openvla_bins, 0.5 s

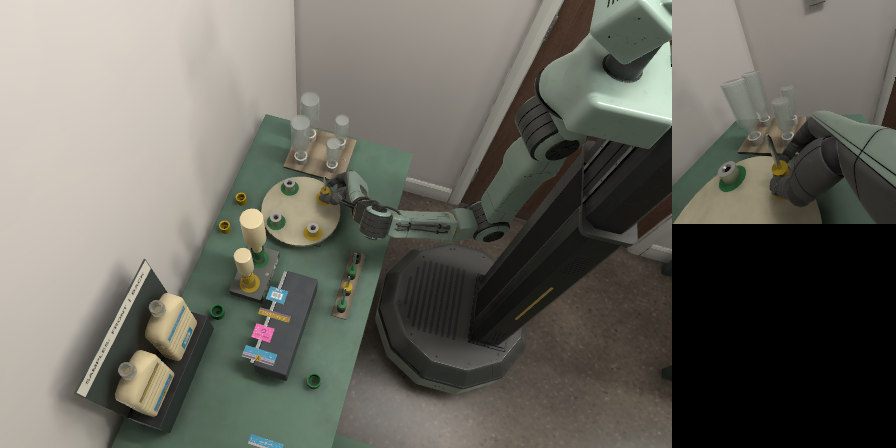R -26 -96 1511, -69 8 72, 38 -81 45, 11, tips 20 33 148, 21 72 150, 8 54 76, -13 52 68. Base. Camera 1361, 5 -47 -88

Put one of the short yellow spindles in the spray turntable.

128 128 127 128 128 128 28 127 116 131 126 140 132 128 128 128 128 128 128 128 128 128
